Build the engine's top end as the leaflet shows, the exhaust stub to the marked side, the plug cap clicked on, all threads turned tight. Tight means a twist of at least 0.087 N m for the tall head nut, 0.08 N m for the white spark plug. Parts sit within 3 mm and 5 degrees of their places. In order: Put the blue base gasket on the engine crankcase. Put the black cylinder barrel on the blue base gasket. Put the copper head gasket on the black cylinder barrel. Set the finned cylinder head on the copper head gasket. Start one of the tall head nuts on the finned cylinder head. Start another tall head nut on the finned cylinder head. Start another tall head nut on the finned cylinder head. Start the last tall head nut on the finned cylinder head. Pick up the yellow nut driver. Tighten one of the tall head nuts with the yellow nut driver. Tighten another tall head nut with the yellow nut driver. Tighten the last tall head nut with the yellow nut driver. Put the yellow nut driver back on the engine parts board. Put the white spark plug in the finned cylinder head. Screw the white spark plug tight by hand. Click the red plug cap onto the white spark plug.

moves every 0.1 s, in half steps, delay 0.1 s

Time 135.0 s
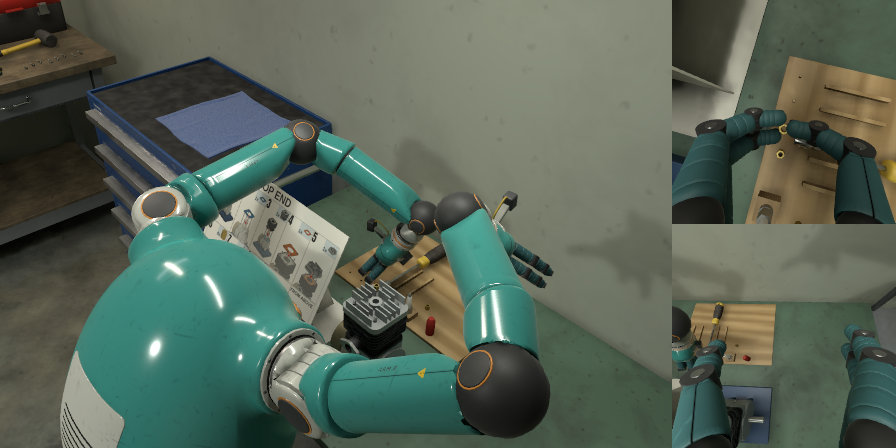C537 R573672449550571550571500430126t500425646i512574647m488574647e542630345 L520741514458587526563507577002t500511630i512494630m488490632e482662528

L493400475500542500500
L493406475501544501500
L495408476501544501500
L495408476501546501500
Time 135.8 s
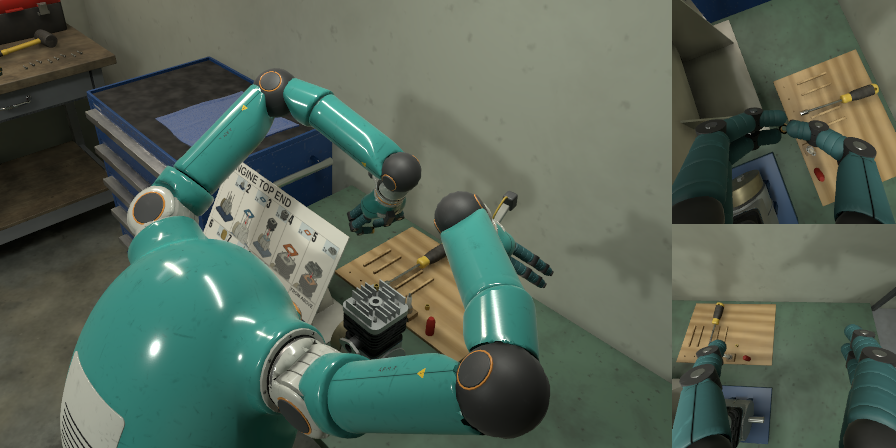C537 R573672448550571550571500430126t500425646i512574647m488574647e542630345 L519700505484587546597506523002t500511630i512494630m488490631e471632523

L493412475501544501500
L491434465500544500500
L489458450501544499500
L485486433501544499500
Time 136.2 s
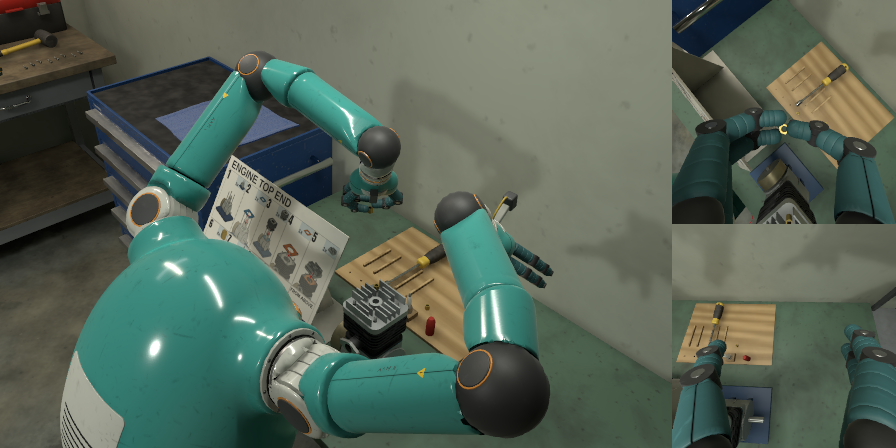C537 R573672449550571550571500430126t500425646i512574647m488574647e542630345 L517684498501587550599505490002t500511630i512494630m488490631e464623521

L486506420500546500500
L486520414500546500500
L484524413500544500500e523504480
L483526412499544499500e526504475
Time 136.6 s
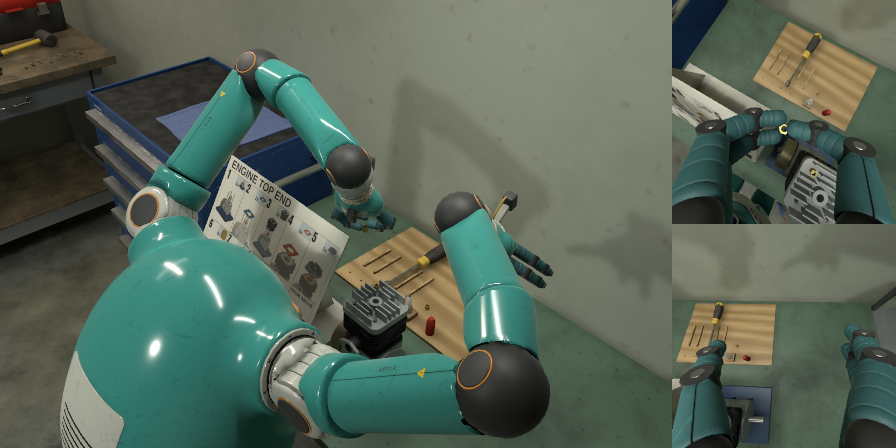C537 R573672448550571550571500430126t500425646i512574647m488574647e542630345 L514685481518586547590504457002t500511630i512494630m488490631e464620517

L483526412499544499500
L483526412499544499500
L485528416500540500500
L488526430500532500500
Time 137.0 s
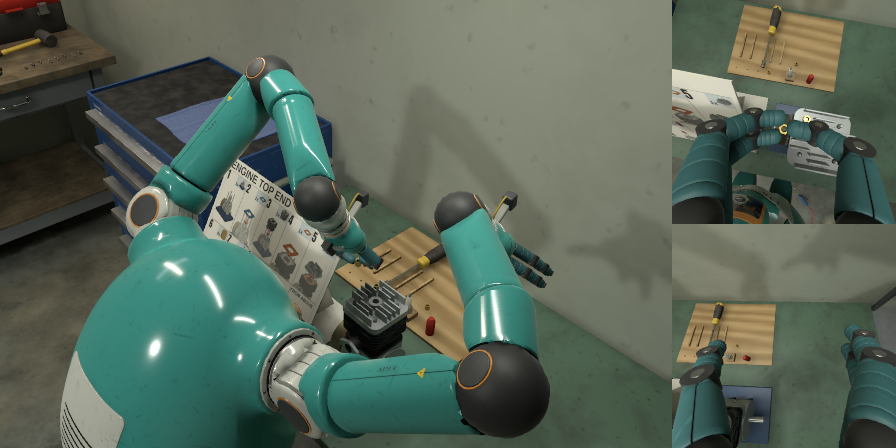C537 R573672448550571550571500430126t500425646i512574647m488574647e542630345 L510691462533586538572503431002t500511630i512494630m488490631e470621511

L489526447500520500500
L494522465497510500500
L498514482
L500506494
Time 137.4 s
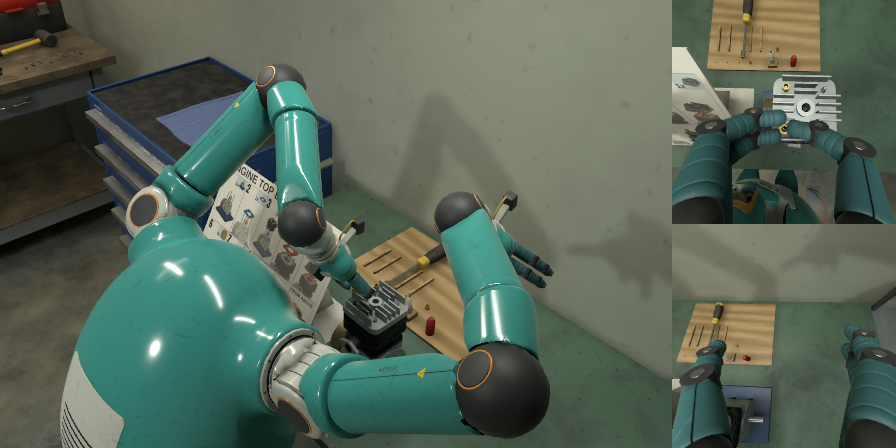C537 R573672448550571550571500430126t500425646i512574647m488574647e542630345 L508696452538586533562503422002t500511630i512494630m488490631e475621503

L499502499500500500500
hold
L500500500
hold
L501502501
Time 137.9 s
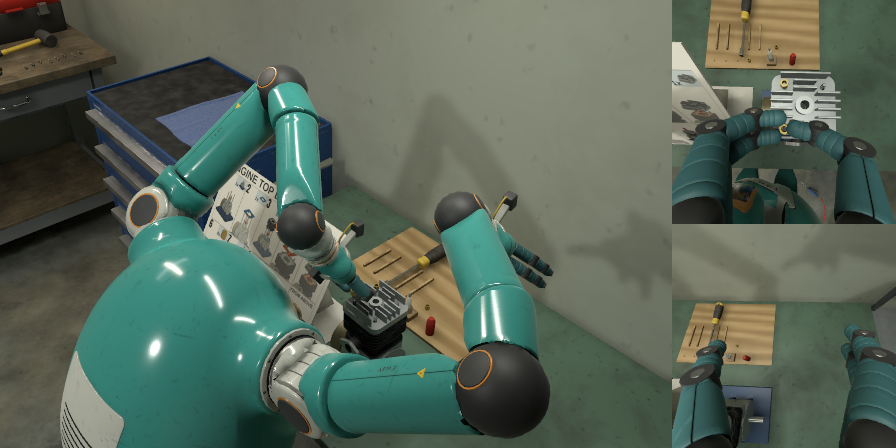C537 R573672448550571550571500430126t500425646i512574647m488574647e542630345 L508696451538586533562503422002t500511630i512494630m488490631e476622502

L503504503
L502510504
L502514504
L502514504
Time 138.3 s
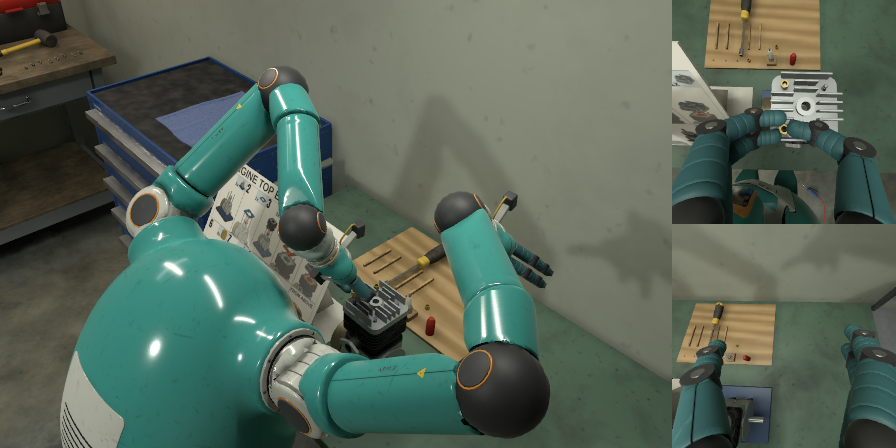C537 R573672448550571550571500430126t500425646i512574647m488574647e542630345 L509698452538587533562503422002t500511630i512494630m488490631e476622503

L501514501
L500512500
L500508500
hold
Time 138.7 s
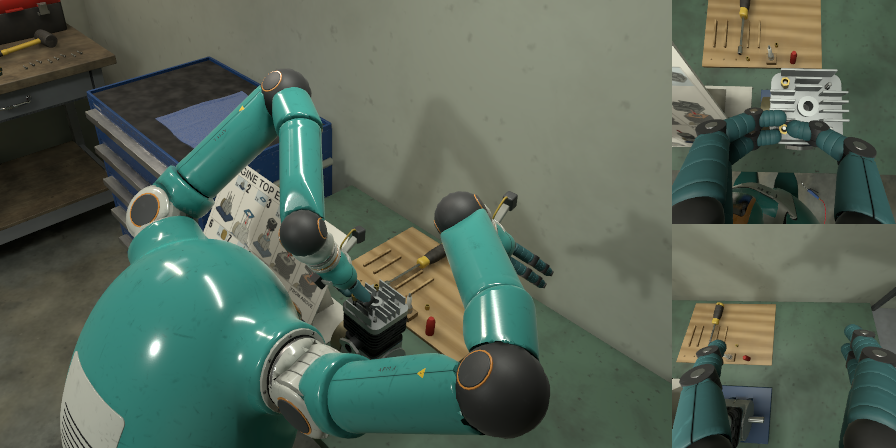C537 R573672448550571550571500430126t500425646i512574647m488574647e542630345 L509700452537587533562503422002t500511630i512494630m488490631e477624503

hold
L500500500
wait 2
L500502500
L500504500
L500506500
L500506500
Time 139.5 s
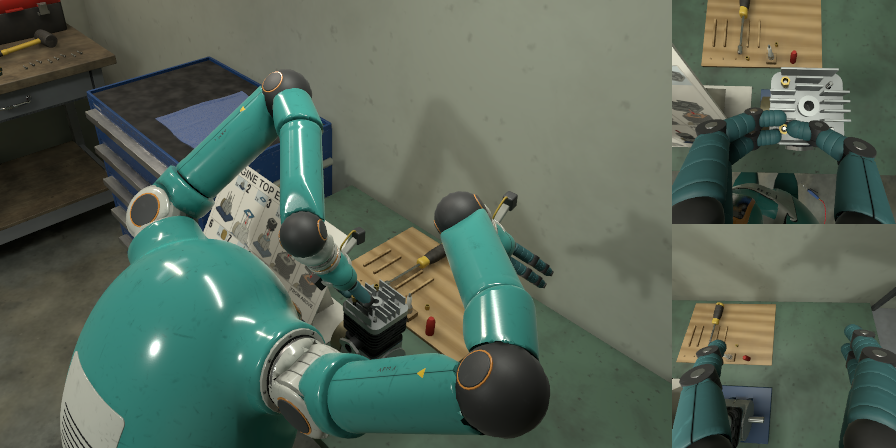C537 R573672448550571550571500430126t500425646i512574647m488574647e542630345 L509701452538587533562503422002t500511630i512494630m488490631e478624503

hold
L499504501
L499506501
L500500500
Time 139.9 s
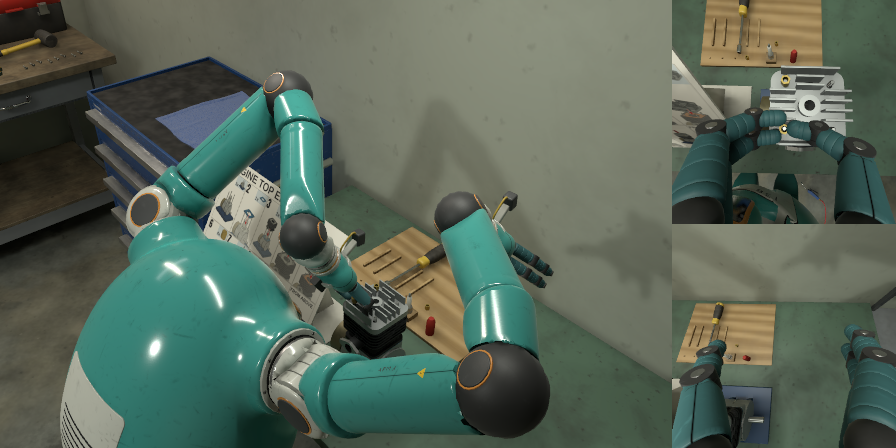C537 R573672448550571550571500430126t500425646i512574647m488574647e542630345 L509702452538586533562503422002t500511630i512494630m488490631e478625503

hold
hold
hold
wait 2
Lt500498499m500504498
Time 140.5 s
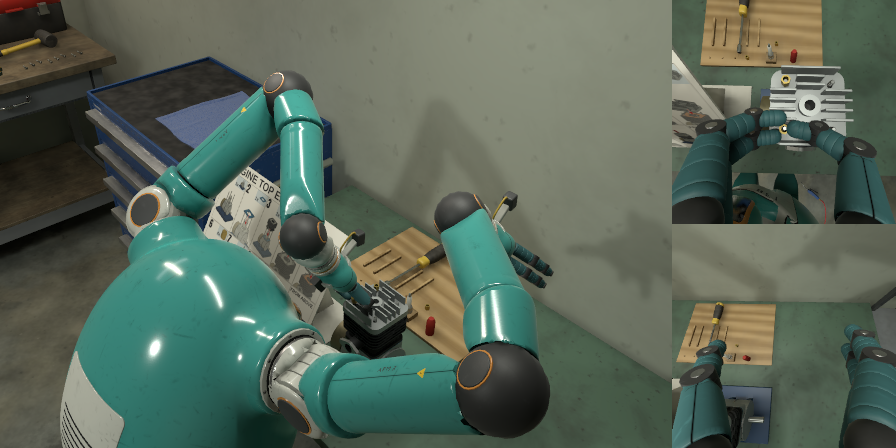C537 R573672448550571550571500430126t500425646i512574647m488574647e542630345 L509702452538587533562503422002t500511630i512494630m488490631e478625503

Lt500499500m500502499
Lt500501500m500499500
Lt500502500i500498500m500498500
Lt500504500i500496500m500496500
Lt500505500i500495500m500495500
